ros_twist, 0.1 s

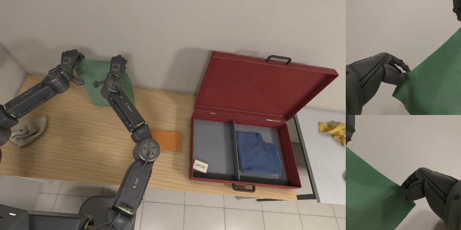R 787 -100 1261, 70 2 -72, 72 2 70, 0, tips 14 41 100, 13 53 105, 3 51 105, -10 45 102, -23 47 92. L 787 82 1260, 70 -1 -72, -72 1 -70, 0, tips 14 -41 101, 25 -46 105, 2 -48 106, -11 -41 102, -23 -43 92. Base. Camera 180 -328 1965, 45 -7 -89, 7 -99 12

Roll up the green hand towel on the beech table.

right_twist: {linear: {x: 0.002, y: -0.001, z: 0.080}, angular: {x: -0.05, y: -0.07, z: 0.00}}
right_gripper: {position: 0.000}
right_thumb: {thumb_x: 0.000, thumb_y: 0.000, thumb_z: 0.000}
right_index: {index_x: 0.000, index_y: 0.000, index_z: 0.000}
right_middle: {middle_x: 0.000, middle_y: 0.000, middle_z: 0.000}
right_ring: {ring_x: 0.000, ring_y: 0.000, ring_z: 0.000}
right_little: {little_x: 0.000, little_y: 0.000, little_z: 0.000}
left_twist: {linear: {x: 0.002, y: 0.000, z: 0.080}, angular: {x: 0.01, y: -0.11, z: 0.00}}
left_gripper: {position: 0.000}
left_thumb: {thumb_x: 0.000, thumb_y: 0.000, thumb_z: 0.000}
left_index: {index_x: 0.000, index_y: 0.000, index_z: 0.000}
left_middle: {middle_x: 0.000, middle_y: 0.000, middle_z: 0.000}
left_ring: {ring_x: 0.000, ring_y: 0.000, ring_z: 0.000}
left_little: {little_x: 0.000, little_y: 0.000, little_z: 0.000}
cmd_vel: {linear: {x: 0.000, y: 0.000}, angular: {z: 0.00}}
